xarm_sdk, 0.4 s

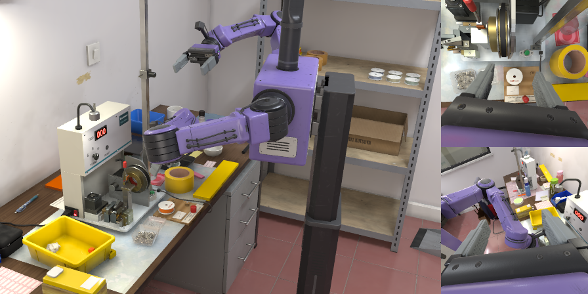R 363 -32 528, 26 92 -30, 95 -30 -10, 94. L 444 22 189, 42 -16 -89, -35 -94 0, 70. Base. Camera -54 1572 1007, 17 -89 -41, -98 -20 4
right.set_servo_cartesian([362.8, -31.9, 528.4, -161.3, -71.8, 54.6])
right.set_gripper_position(850)
left.set_servo_cartesian([444.2, 22.4, 189.3, 179.9, -26.9, -20.3])
left.set_gripper_position(637)
base.move(0.0, 0.0, 0.0)

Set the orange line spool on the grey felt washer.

right.set_servo_cartesian([362.9, -32.1, 528.4, -161.2, -71.8, 54.5])
left.set_servo_cartesian([405.1, 23.0, 91.5, 180.0, -29.6, -22.7])
base.move(0.1, 0.0, 0.0)
